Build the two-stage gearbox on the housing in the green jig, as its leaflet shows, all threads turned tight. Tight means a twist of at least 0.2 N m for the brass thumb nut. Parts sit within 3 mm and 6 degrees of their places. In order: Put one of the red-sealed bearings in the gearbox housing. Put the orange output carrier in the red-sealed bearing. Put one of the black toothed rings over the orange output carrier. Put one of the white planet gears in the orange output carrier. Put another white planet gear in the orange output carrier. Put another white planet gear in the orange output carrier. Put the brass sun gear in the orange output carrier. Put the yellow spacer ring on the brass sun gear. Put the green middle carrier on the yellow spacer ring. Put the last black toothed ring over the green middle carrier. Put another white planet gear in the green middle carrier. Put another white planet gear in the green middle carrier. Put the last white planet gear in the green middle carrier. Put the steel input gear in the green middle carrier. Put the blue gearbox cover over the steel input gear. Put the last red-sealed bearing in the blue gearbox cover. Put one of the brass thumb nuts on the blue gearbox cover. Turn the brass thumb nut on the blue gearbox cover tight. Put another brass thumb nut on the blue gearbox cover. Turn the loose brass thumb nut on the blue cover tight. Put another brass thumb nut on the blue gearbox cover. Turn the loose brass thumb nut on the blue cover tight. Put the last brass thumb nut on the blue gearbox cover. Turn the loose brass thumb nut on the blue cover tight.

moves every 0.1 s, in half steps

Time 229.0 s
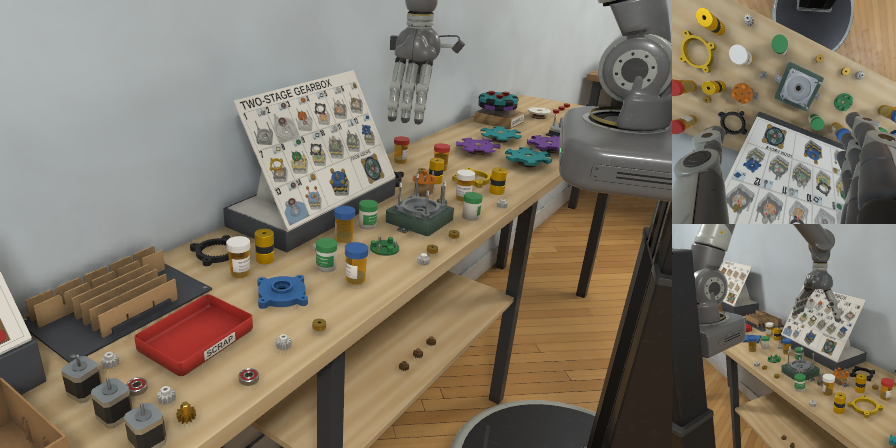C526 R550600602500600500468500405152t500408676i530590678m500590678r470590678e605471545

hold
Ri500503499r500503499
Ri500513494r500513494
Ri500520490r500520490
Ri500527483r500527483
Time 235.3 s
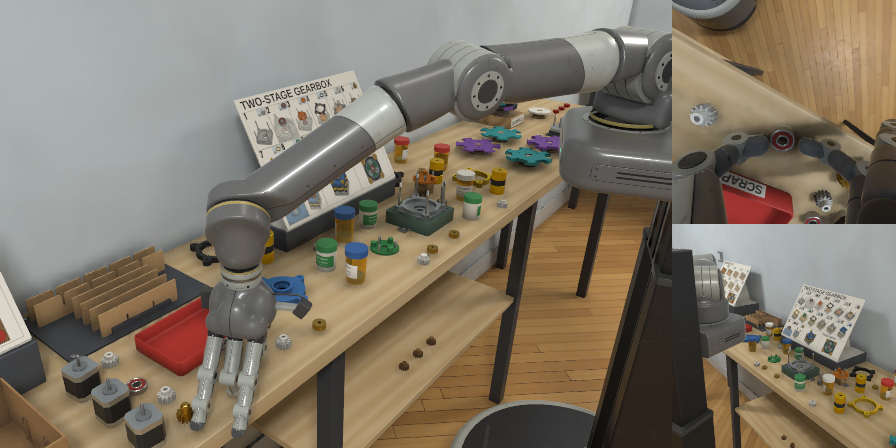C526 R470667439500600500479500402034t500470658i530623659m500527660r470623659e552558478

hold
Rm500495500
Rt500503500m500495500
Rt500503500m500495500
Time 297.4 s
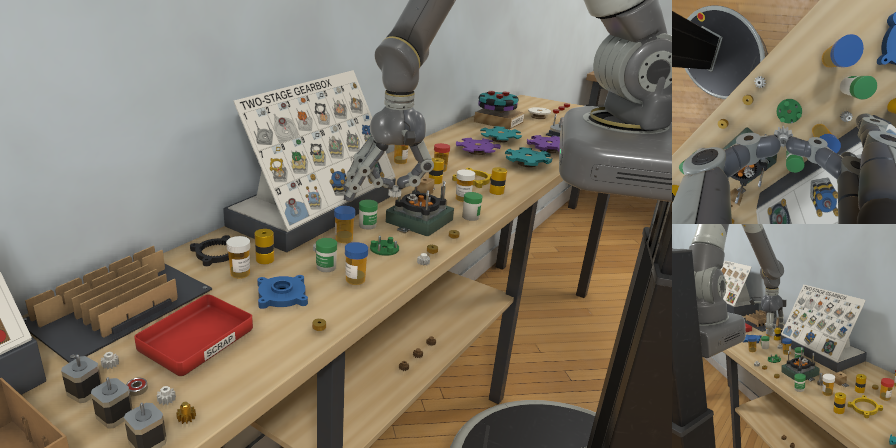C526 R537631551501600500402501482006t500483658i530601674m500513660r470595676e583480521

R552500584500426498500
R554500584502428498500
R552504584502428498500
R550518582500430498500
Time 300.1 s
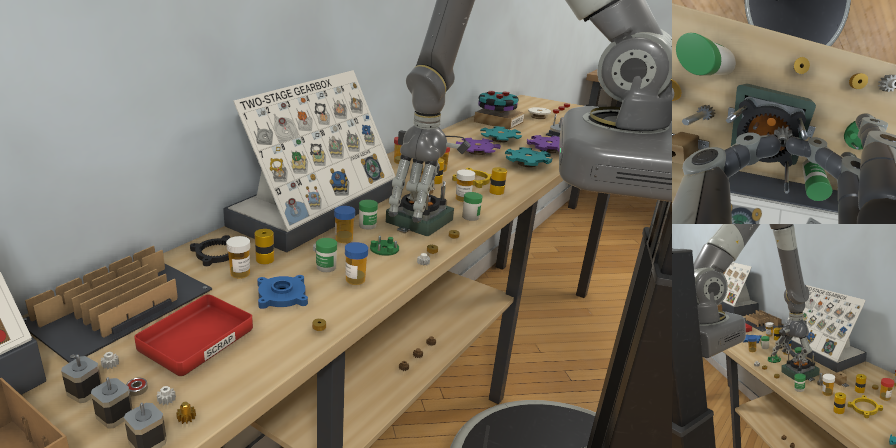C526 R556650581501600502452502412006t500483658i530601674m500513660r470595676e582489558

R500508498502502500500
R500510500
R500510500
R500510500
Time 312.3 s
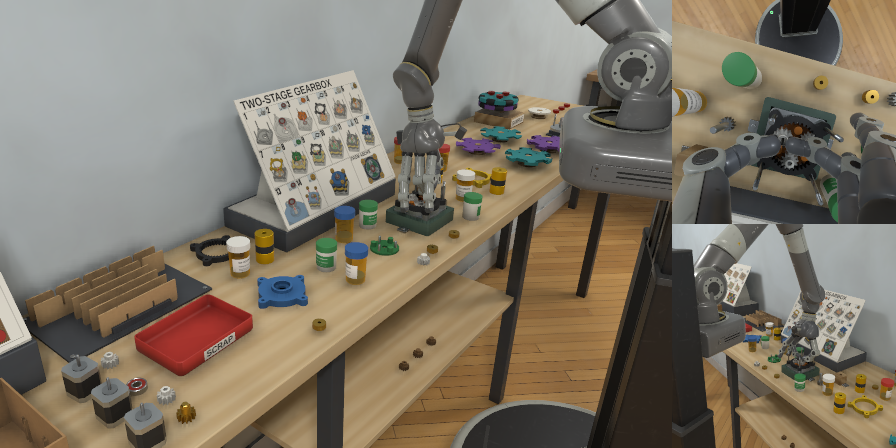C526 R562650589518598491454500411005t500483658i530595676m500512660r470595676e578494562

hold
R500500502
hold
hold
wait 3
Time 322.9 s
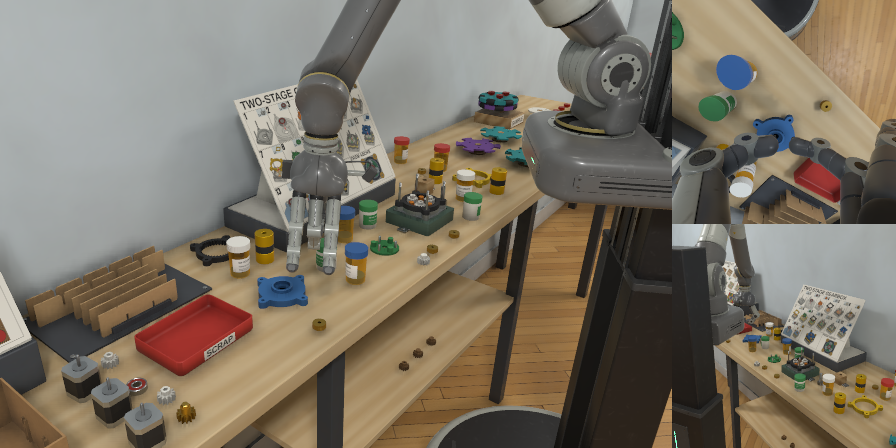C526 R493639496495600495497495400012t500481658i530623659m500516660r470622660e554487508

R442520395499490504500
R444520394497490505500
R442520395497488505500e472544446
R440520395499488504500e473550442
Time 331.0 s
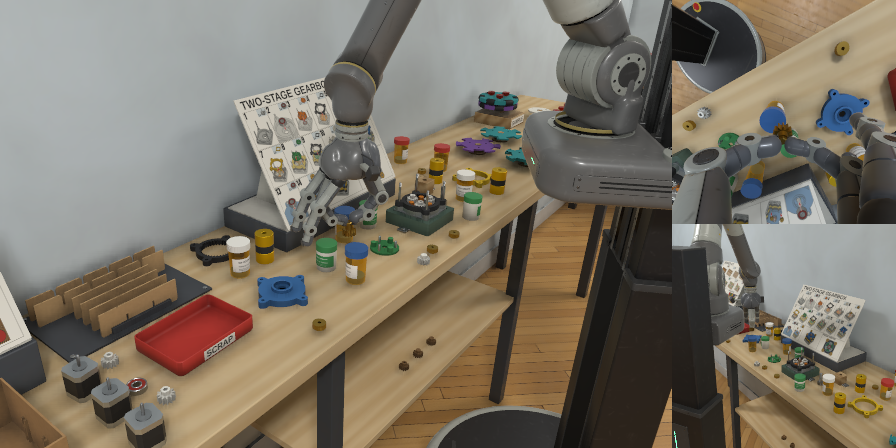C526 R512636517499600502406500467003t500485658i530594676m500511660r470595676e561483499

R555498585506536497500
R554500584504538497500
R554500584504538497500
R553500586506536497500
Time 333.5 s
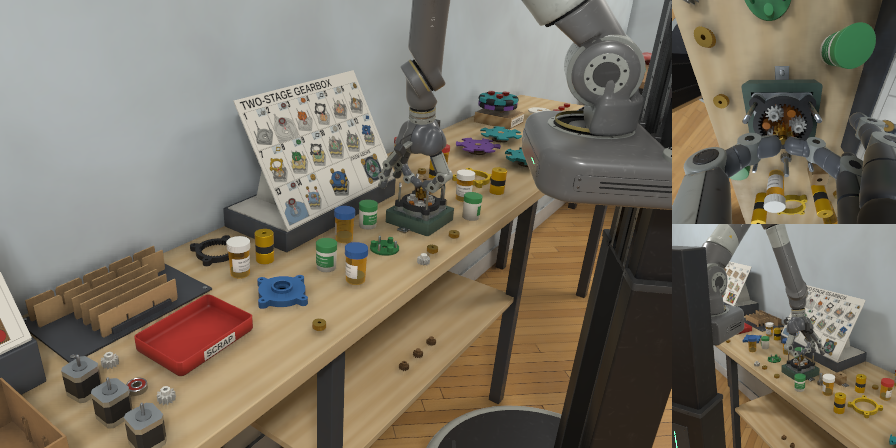C526 R556647588508599512426498567003t500485658i530594676m500511660r470595676e556489538

R500506500
R500510500
R500510500
R500510500
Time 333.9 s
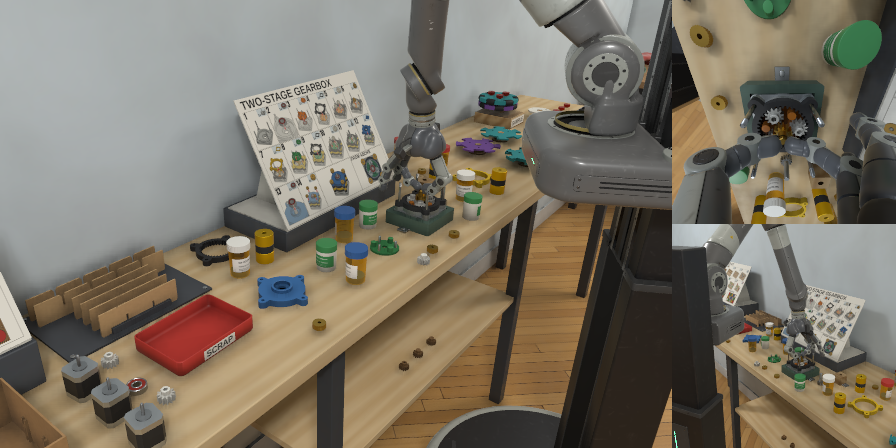C526 R556649588508599512426498567003t500485658i530594676m500511660r470595676e555490539

R500510500500498502500
R500510500500496502500
R500510500500494500500
R498510498500492500500
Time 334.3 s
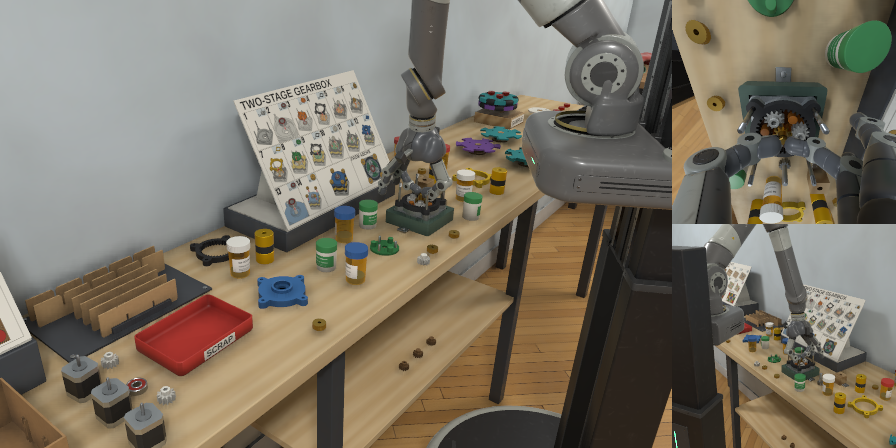C526 R556652588507599512423498564003t500485658i530594676m500511660r470595676e555491542

R498508500500494500500
hold
hold
hold
hold
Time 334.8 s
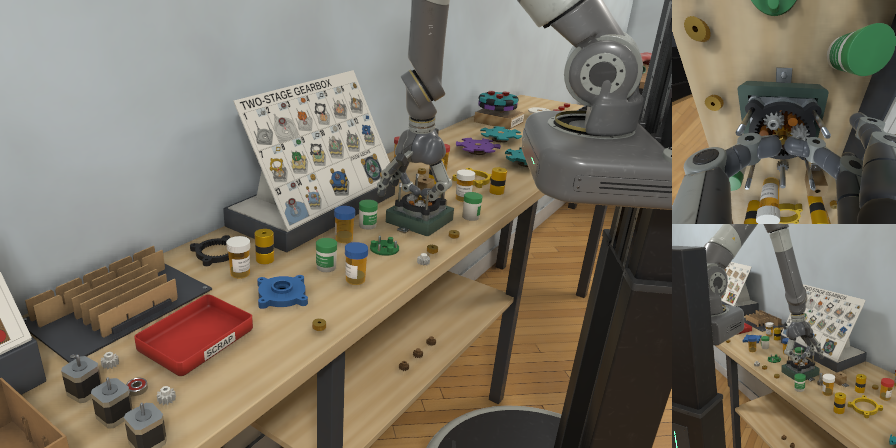C526 R556652588507599512422498563003t500485658i530594676m500511660r470595676e556492544

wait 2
Rt500503499m500496498
Rt500499500m500499500
Rt500498500m500502500
Rt500497500m500503500
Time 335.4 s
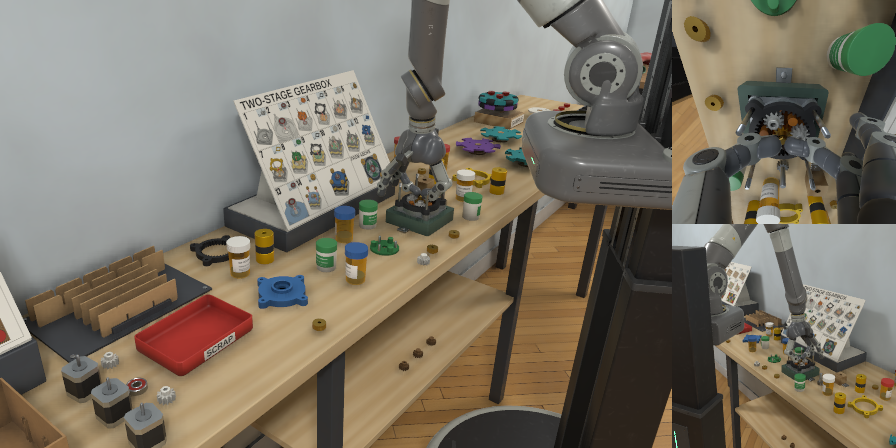C526 R556652588507599512422498563003t500484658i530594676m500511660r470595676e556492544

Ri500504498m500505500r500504498
Ri500515493r500515492
Ri500522488r500520488
Ri500519488r500519488
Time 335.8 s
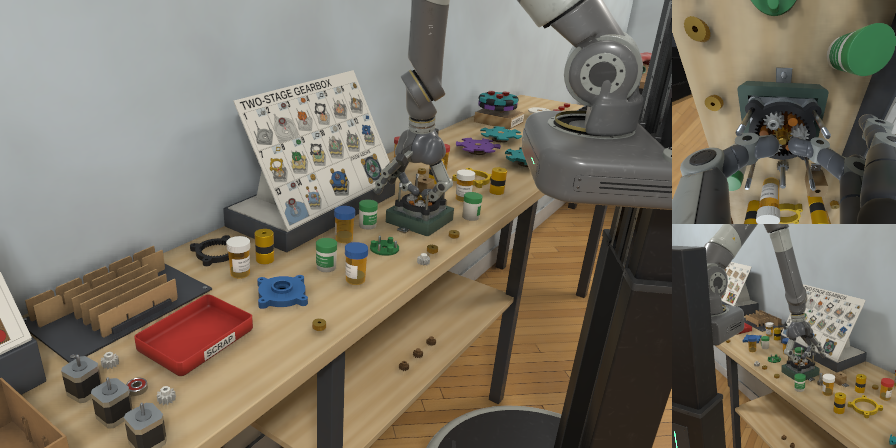C526 R556652588507599512422498563010t500482658i530608669m500516660r470608669e556492544

Ri500515489r500515490
Ri500510492r500509493
Rr500505496
Rr500503497
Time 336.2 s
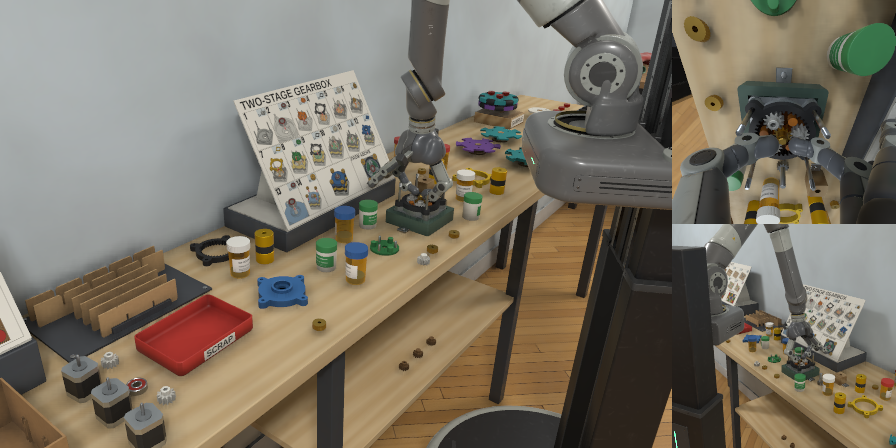C526 R556652588507599512422498563011t500482658i530623658m500516660r470622660e556492544

hold
R500492500i500501499
R502478500
R502464498500498500500
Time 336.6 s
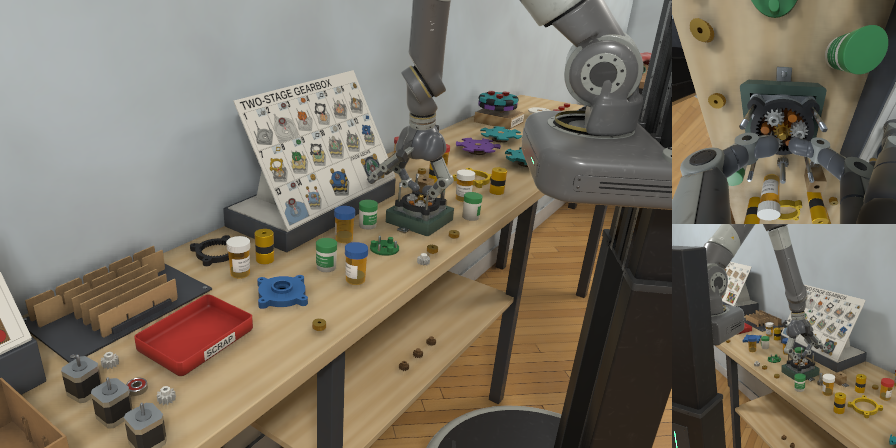C526 R556649588507599512422498563011t500482658i530624657m500516660r470622659e556490542

R500458498
R500468500
R500486500
hold
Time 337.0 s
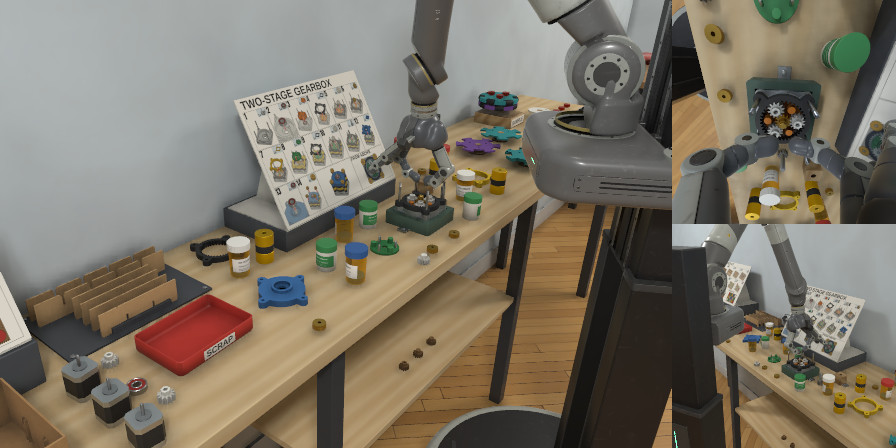C526 R556644588507599512422498562011t500482658i530624657m500516660r470622659e559486537

hold
R500500500
Rt500497503m500503503
Rt500482515m500519514
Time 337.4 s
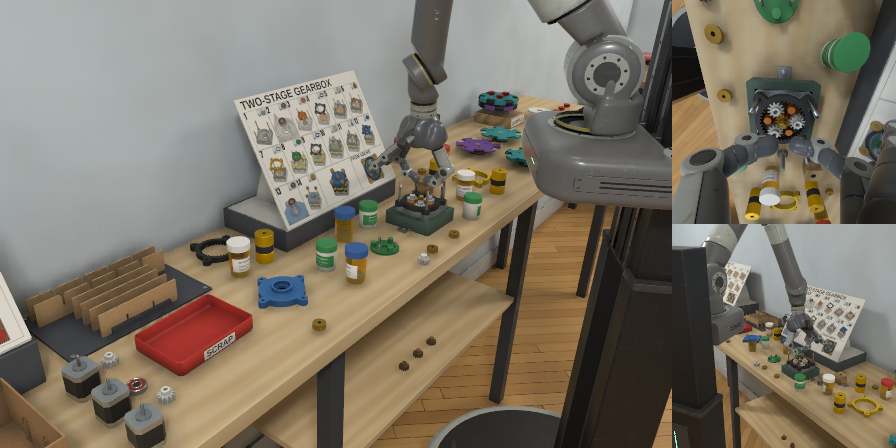C526 R556644588507599512422498562012t500481658i530624657m500516661r470622659e559486536

Rt500458522m500545521
Rt500440516m500560514
Rt500446505m500552503
Rt500467498m500532497
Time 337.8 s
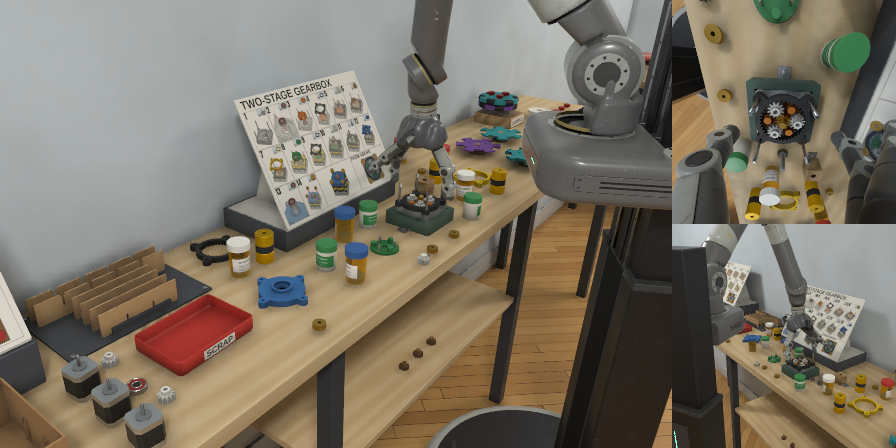C526 R556644588507599512422498562139t500420680i530624657m500582680r470622659e559486536

Rt500481495m500514497
hold
hold
R503476506500504500500t500506499m500492500r500502498
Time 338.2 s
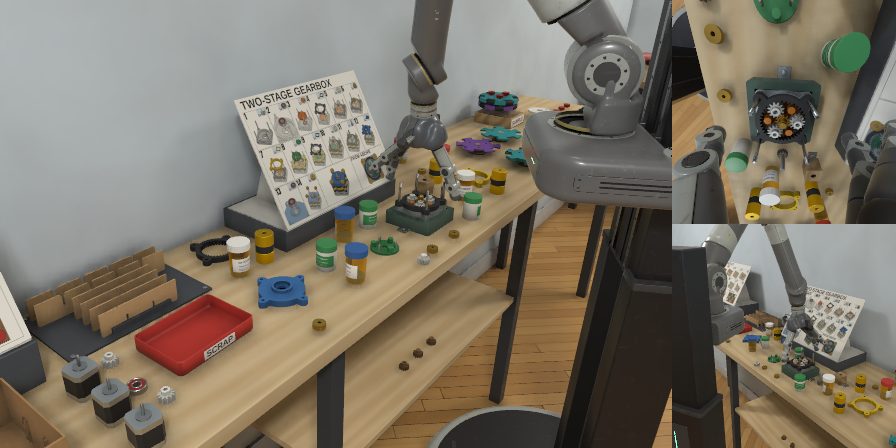C526 R556643588507599512422498563152t500409676i530624657m500590678r470622659e559486536

R511452514500510502500t500511500m500488500
R530444539499526504500t500510499m500490499e526476489
R550450570499544506500t500509499m500490499r500503497e523488512
R562470592498558509500t500507499m500489499e514502542
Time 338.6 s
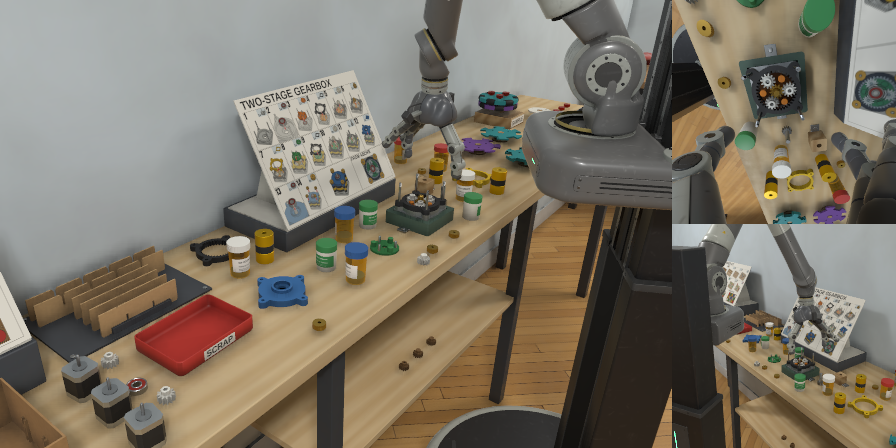C526 R564632599505599510440495580129t500422676i530624657m500574678r470621660e564482535

R572488603498568509500t500507500m500488500
R577496606498570509500t500506500m500495500
R576498604499568508500t500507500m500494500
R574500604499568506500t500508500
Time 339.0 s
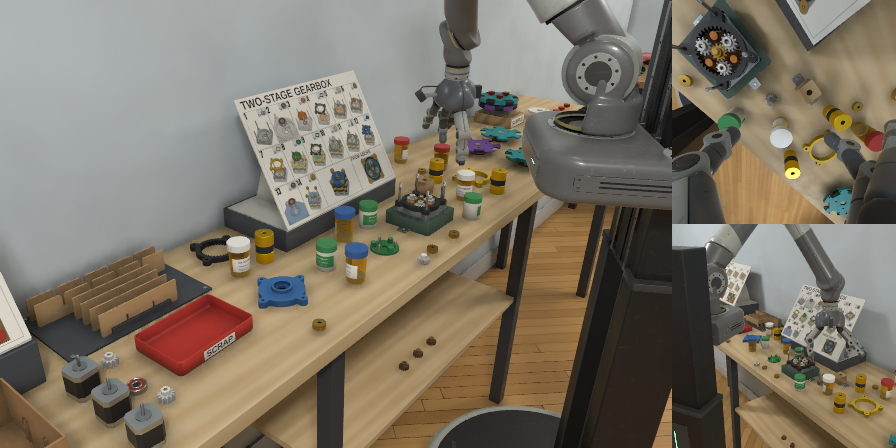C526 R580631622503600506490495599112t500430676i530624657m500565678r470621661e565488551

R574500604497568507500t500498500
R574502604497568507500t500501500i500497503m500491500r500502498
R574506604499568504500t500503499i500501500m500499500r500504496
R569528597499564504500t500505499
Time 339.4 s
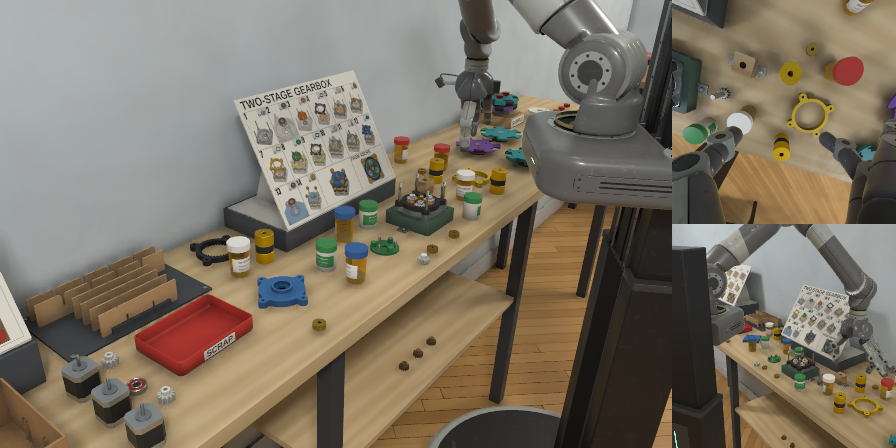C526 R597632645502600501542498591104t500432676i530624657m500560678r470620661e565501570

R561554586499556504500i500501499m500504500
R544580563500540502500t500502500e510590575
R525590536500522502500e504580554
R508578513502510500500e502556534
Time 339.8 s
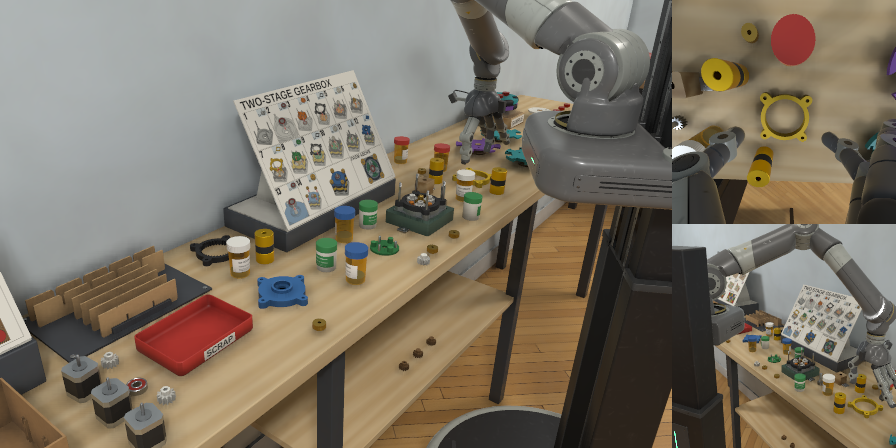C526 R605650657500600498565501576104t500435676i530623658m500562678r470620661e567520587

R502556502e501532516
R498528498e499512504
R498508498e498502500
Re498498498
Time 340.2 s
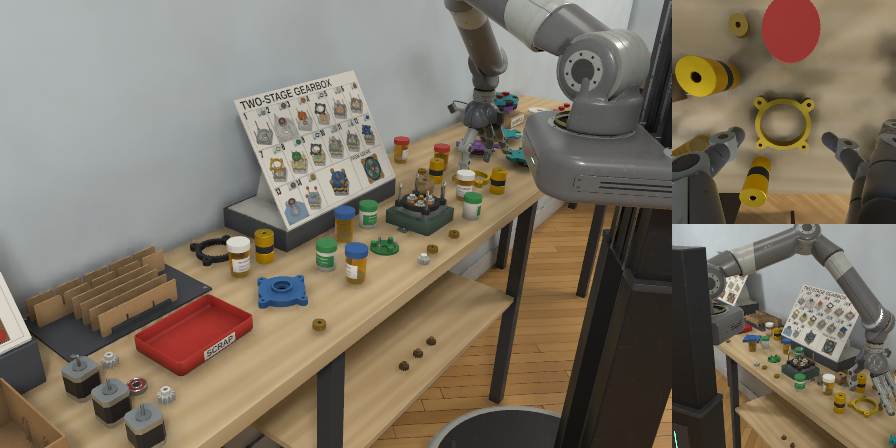C526 R605655657500600499565500576104t500435676i530623658m500562678r470620661e567525590

hold
hold
hold
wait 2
R500512500
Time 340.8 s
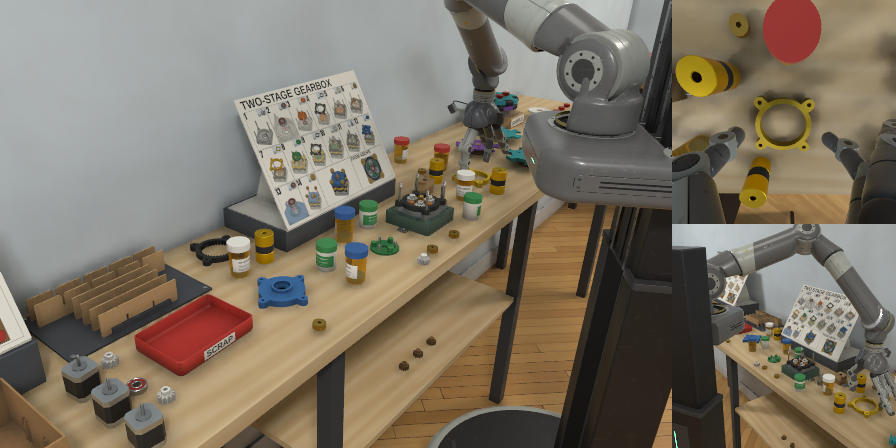C526 R605655658500600500565500576104t500435676i530623658m500562678r470620661e567525589

R500526500
R500532500
R500530500
R500524500
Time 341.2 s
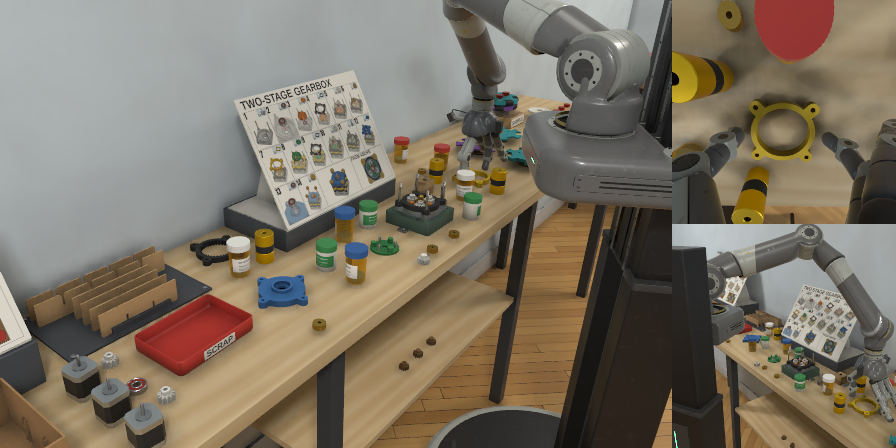C526 R605662658500600500565500576104t500435676i530623658m500562678r470620661e568529591

R500518500
hold
hold
hold
hold
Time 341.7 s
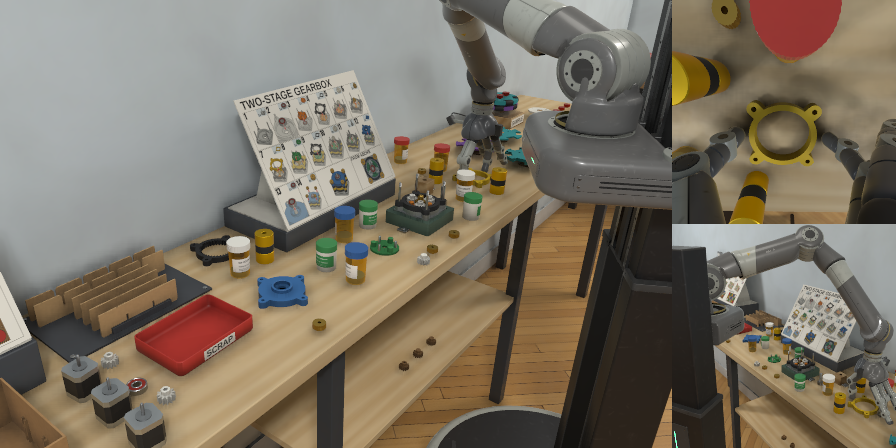C526 R605664658500600500565500576104t500435676i530623658m500562678r470620661e568531592

hold
Rt500505500m500494500
hold
Rm500494500
Rt500503500m500495500
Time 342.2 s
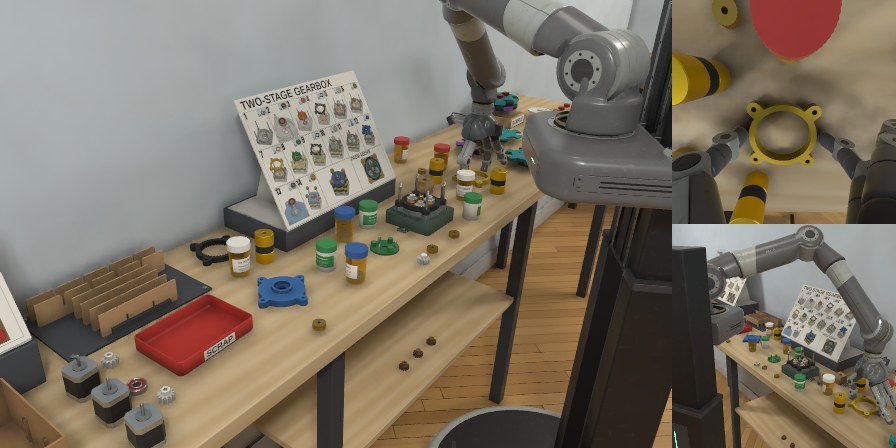C526 R605664658500600500565500576094t500439676i530623658m500556678r470620661e568530592

Rm500495500
Rt500503500m500495500
Rt500503500m500495500
Rt500501500m500496500
Rt500507500i500499501m500488499r500502498
Rt500513500i500495504m500479498r500498502
Rt500516499i500491507m500477497r500495504
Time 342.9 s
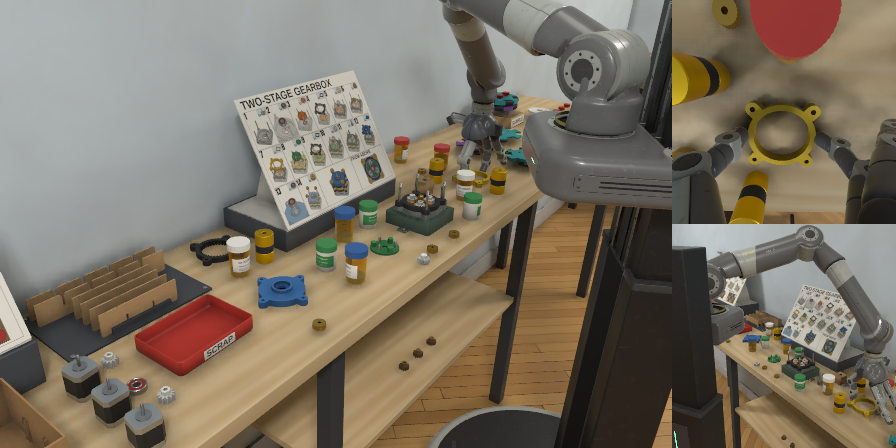C526 R605664658500600500565500576087t500441676i530621660m500551678r470618663e568530592

Rt500518499i500492507m500476497r500493505
Ri500492506r500493505
Ri500492505m500476497r500493505
Ri500492505r500493505
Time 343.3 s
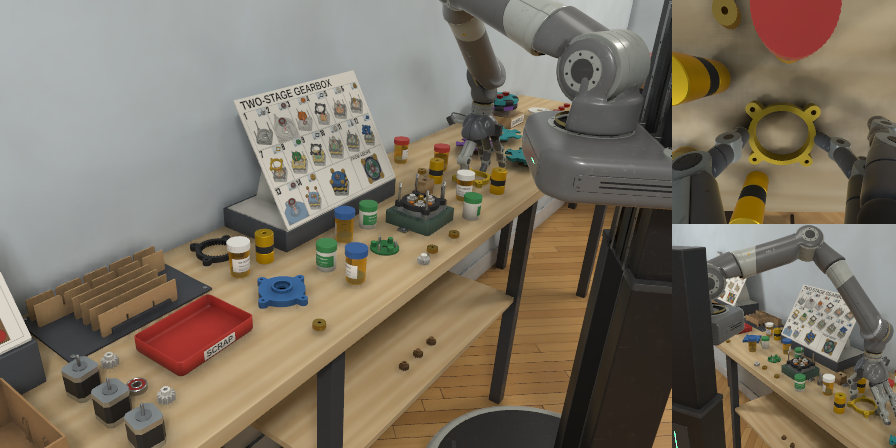C526 R605664658500600500565500576086t500442676i530612667m500551678r470611668e568530592

R500490500i500492505r500495503
R500472500i500492505r500499500
R500448498
R499426496r500497501
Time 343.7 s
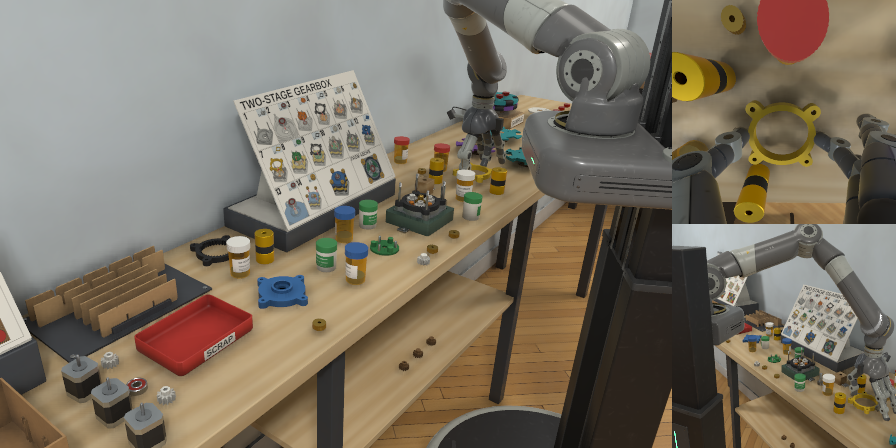C526 R605658658500600500565500576086t500442676i530601674m500551678r470606671e568526590

R494410491r500494503e492444467
R486406480r500493504e488438456
R473414464r500494503e484436446
R461430444498498500500e476440435
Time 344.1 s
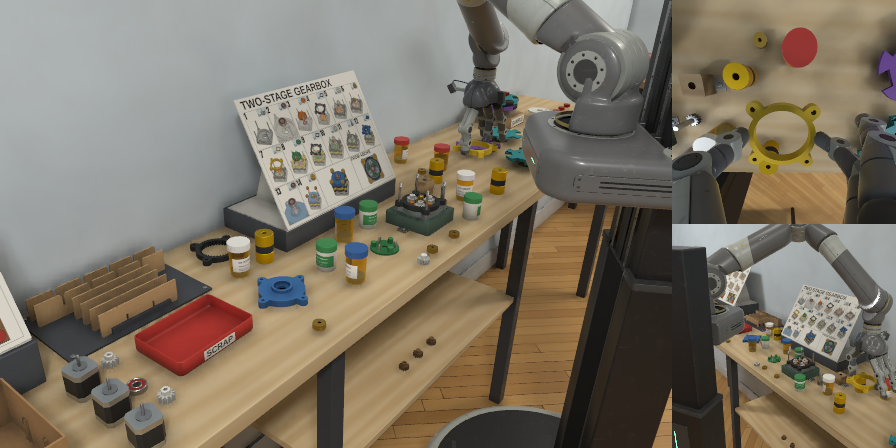C526 R602638653500600501565500576086t500442676i530600675m500551678r470599675e565512580

R452452430
R445474421r500497501
R440490416498498500500
R440498416
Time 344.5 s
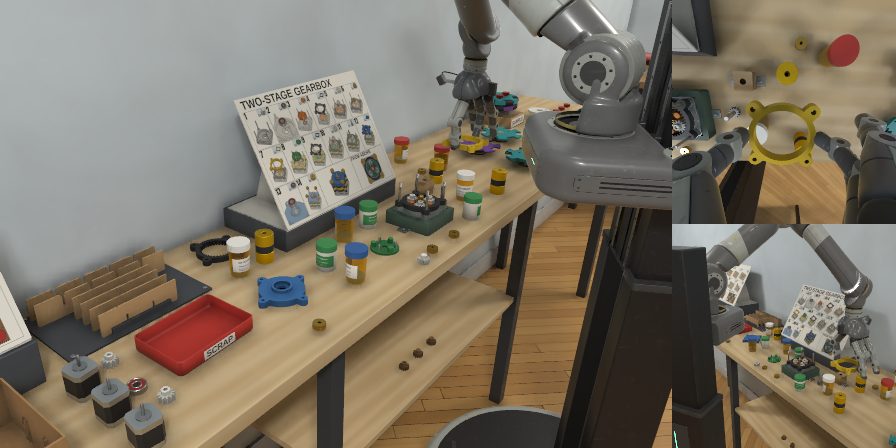C526 R592631639500600501565500576086t500442676i530600675m500551678r470596676e559501564

R442500415
R442500415
R439500414498498500500e476480425
R440500416
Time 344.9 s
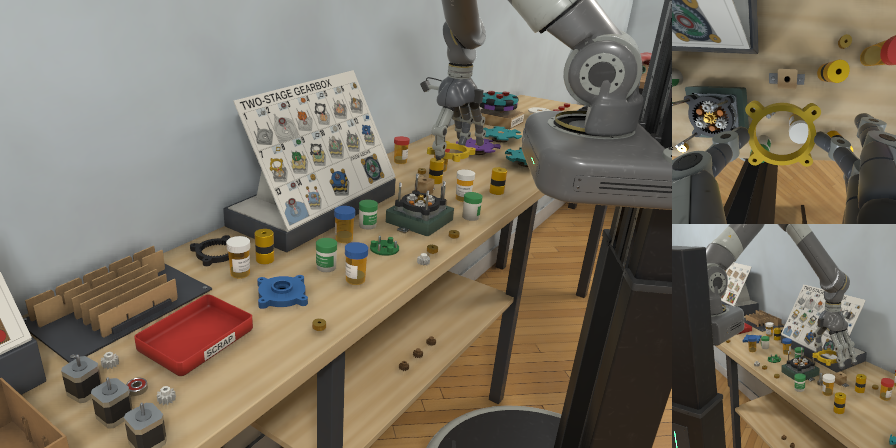C526 R579631620500600501564500577086t500442676i530600675m500551678r470595676e554495548

R440500416
R442502415
R444504417498498500500
R449508424
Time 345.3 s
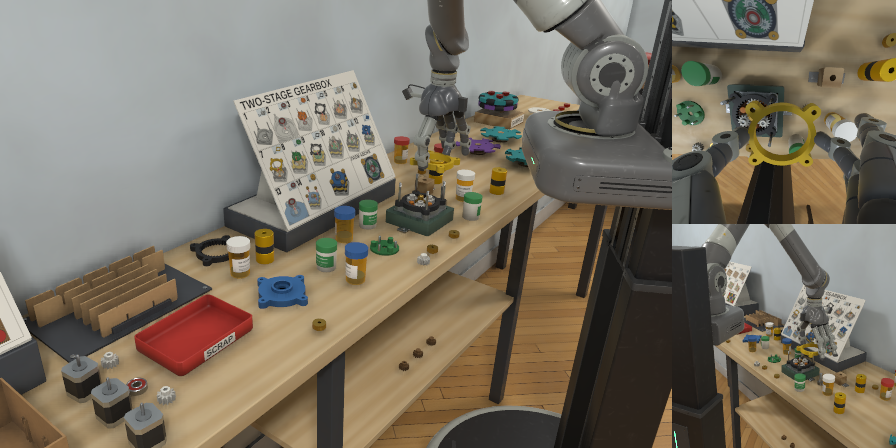C526 R564631598500600500563500577086t500442676i530600675m500551678r470595676e552491531

R458514439
R470520459
R483520477
hold
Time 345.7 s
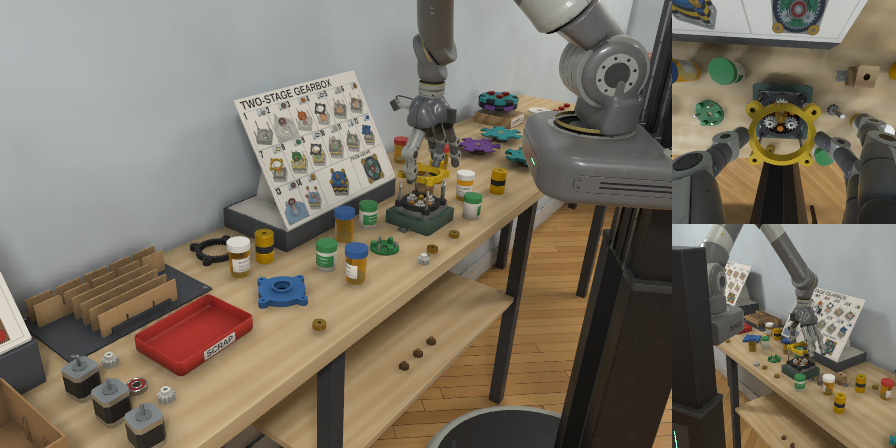C526 R557635588500600500563500578086t500442676i530600675m500551678r470595676e550492523

hold
hold
hold
hold
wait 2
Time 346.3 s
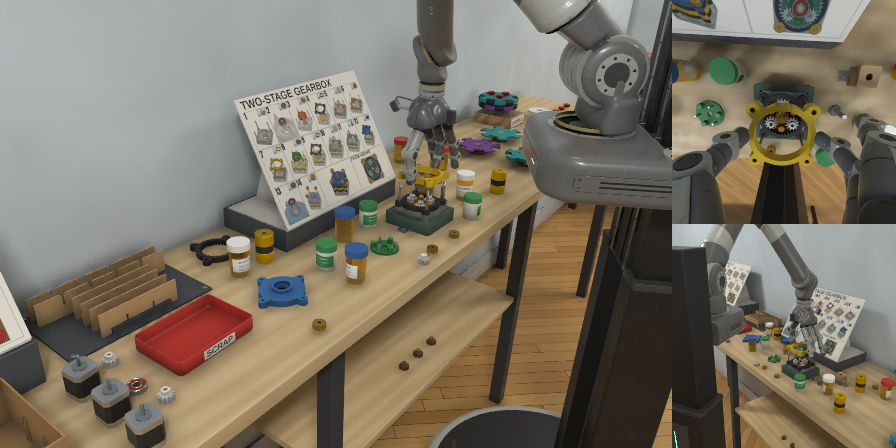C526 R557635588500600500563501578086t500442676i530600675m500551678r470595676e550492524

R498502500502498498500
R496506499
R496510499504500497500
R498512500
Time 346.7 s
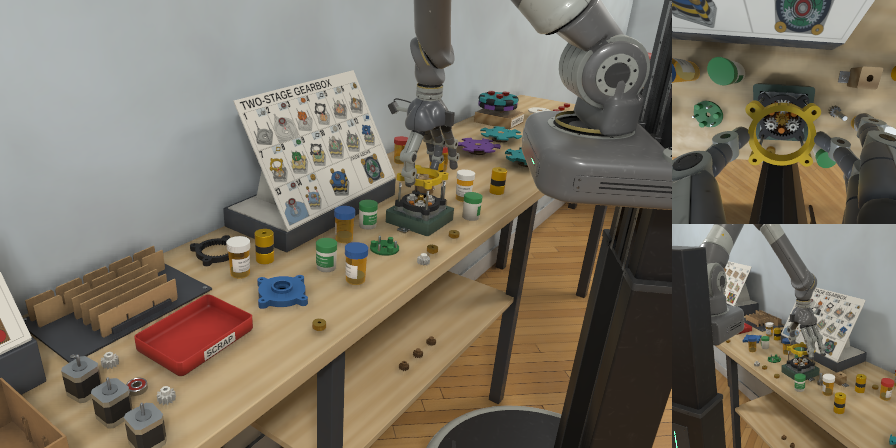C526 R557637588501600501563498578086t500442676i530600675m500551678r470595676e548493523

R500510500500500498500
R500510500
R500510500
R500512500
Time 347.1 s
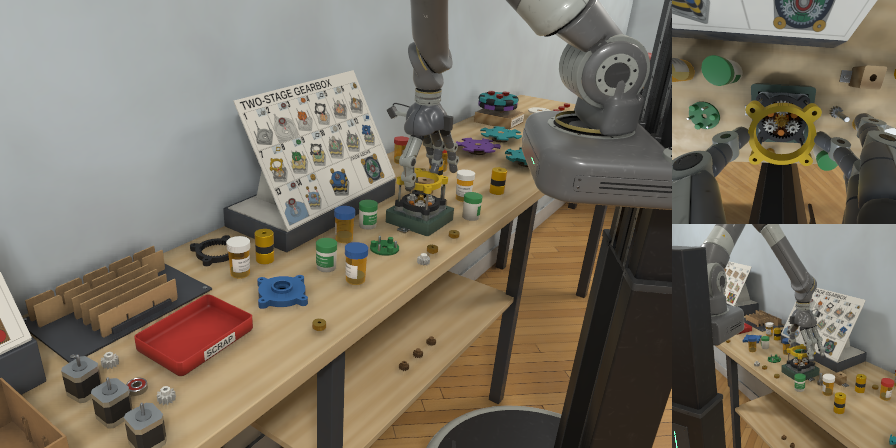C526 R557639588502600501563498578086t500442676i530600675m500551678r470595676e547495523

R500512500
R500510500
R500510500
R500510500
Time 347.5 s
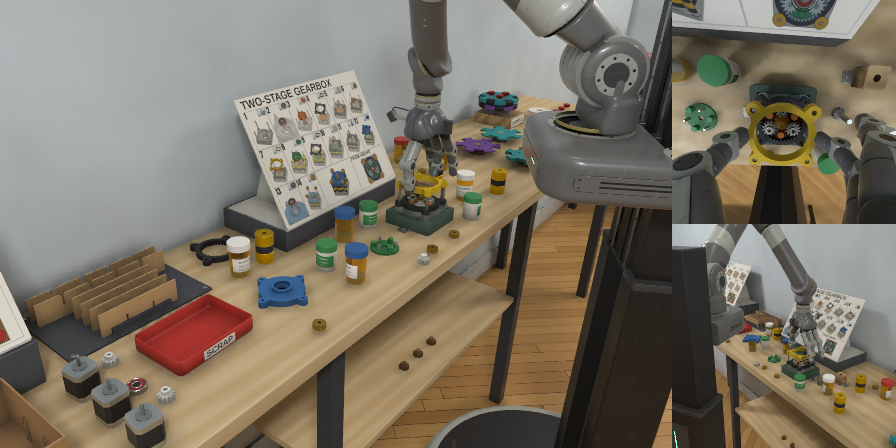C526 R557641588502600501563498578086t500442676i530600675m500551678r470595676e546496525

R498512500
R500512500
R500512500
R500510500
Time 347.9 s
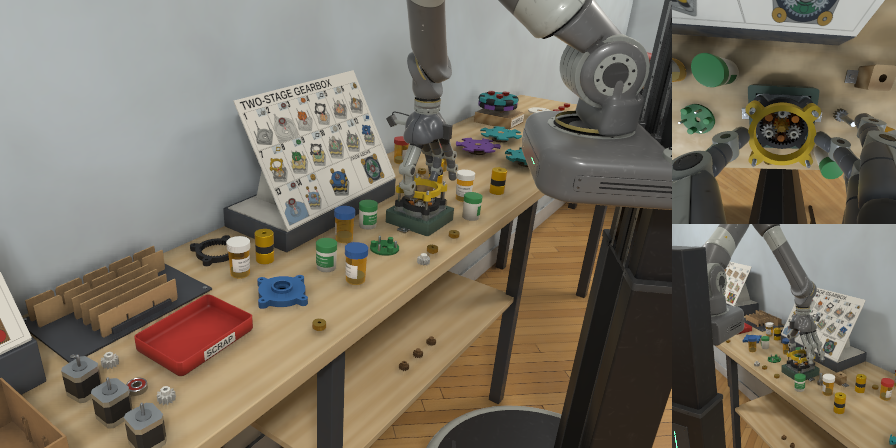C526 R557644588502600501563498578086t500442676i530600675m500551678r470595676e544498526

R500510500
R500510498
R500510498
R500510500
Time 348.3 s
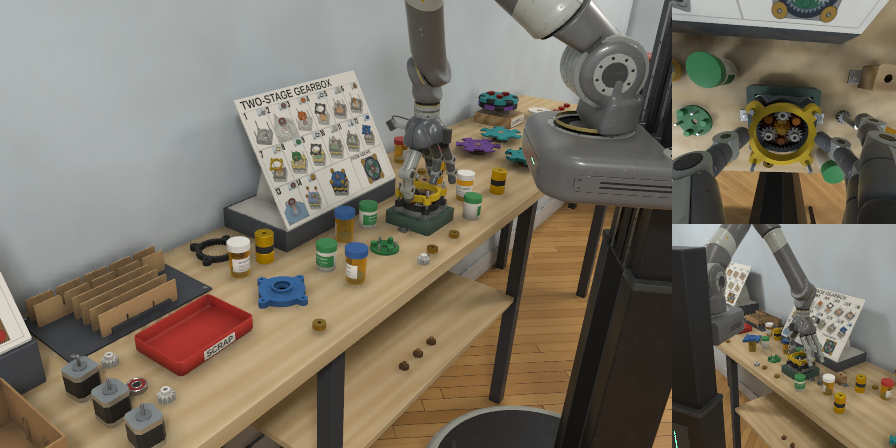C526 R557647588502600501563498578086t500442676i530600675m500551678r470595676e544499528

R500512500
R500512500
R500510500
R500510500
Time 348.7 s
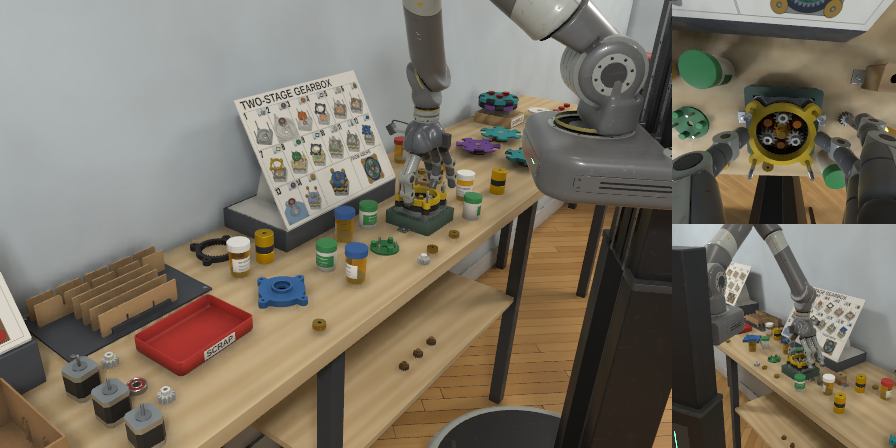C526 R557649588502600501562498578086t500442676i530600675m500551678r470595676e542501529

R500506500
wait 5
Rt500508500m500487499
Rt500501500m500499500
Rt500499500m500501500
Rt500497500m500502500
Rt500496501m500503500
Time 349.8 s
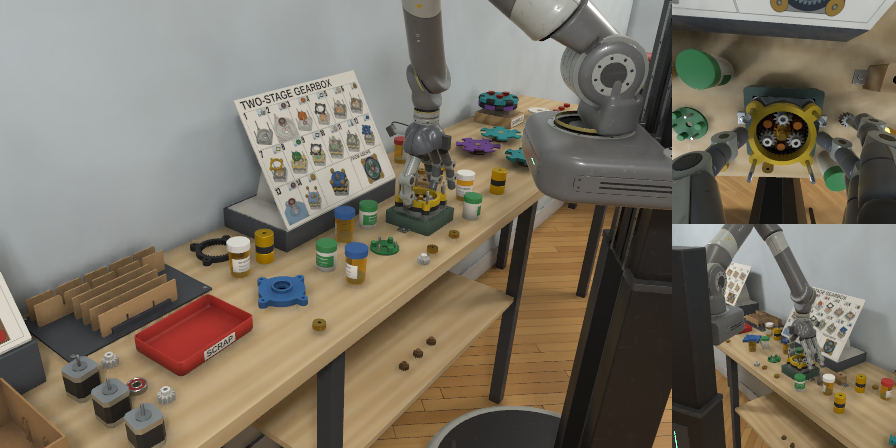C526 R557650588502600501563498578090t500440676i530600675m500554678r470595676e542502530

Rm500503500
Ri500502499m500503500r500502499
Rt500496500i500513492m500510500r500515492
Rt500495499i500518488r500520489
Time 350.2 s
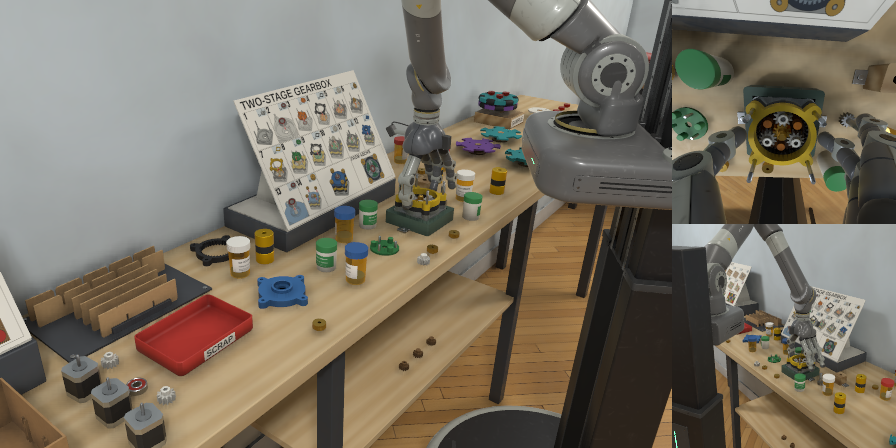C526 R557650588502600501562498578099t500436677i530604673m500559678r470599674e542502530

Rt500496499i500517488r500520488
Rt500499500i500511491r500515489
Rt500499500i500507494r500510492
Ri500505496
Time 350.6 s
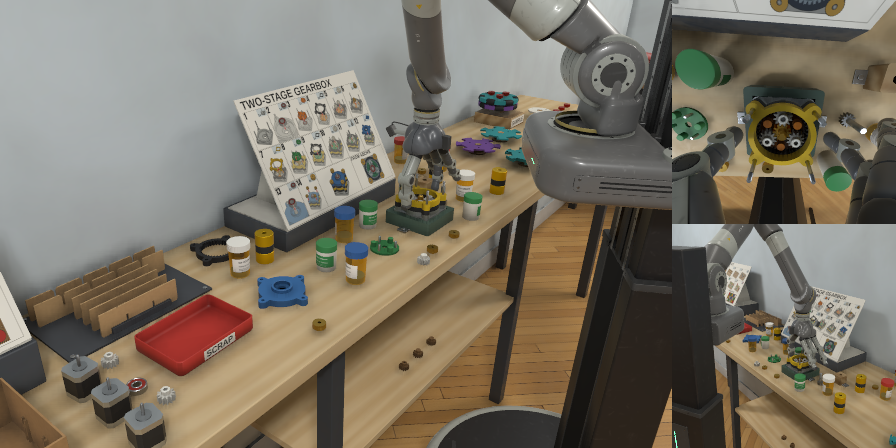C526 R557650588502600501562498578109t500432676i530620661m500565678r470620662e542502530

R500488498i500504497m500499500r500505496
R498466498500502500500t500504500i500499500m500493500r500502498e509482474
R492442487500510500500t500501500i500500499m500499500r500502498e517468448
R482426469500522500500t500505500i500500499m500494500r500501499e526458422
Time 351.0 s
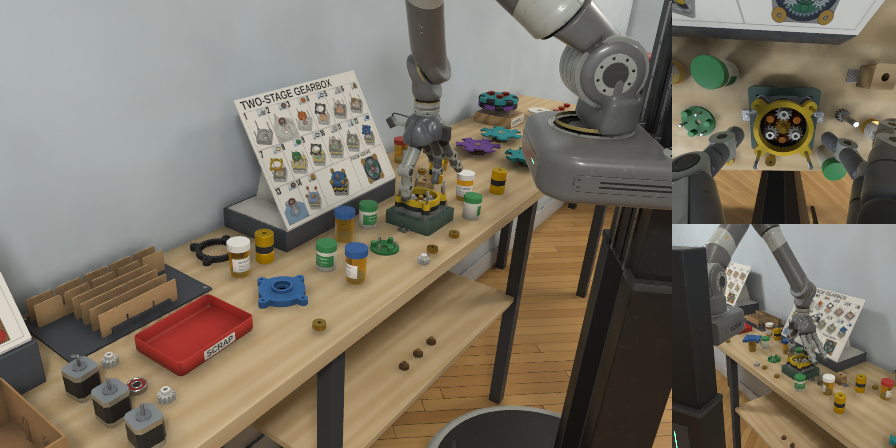C526 R556643587502600501565498576104t500434676i530620661m500561678r470622659e545497524

R466430449500536502500t500500499i500503497m500502500r500503497e525466402
R452452430500548500500i500503497e512488390
R444474417500558500500t500499500i500503497e505508385
R438490408498566500500i500503497r500504496e500524382
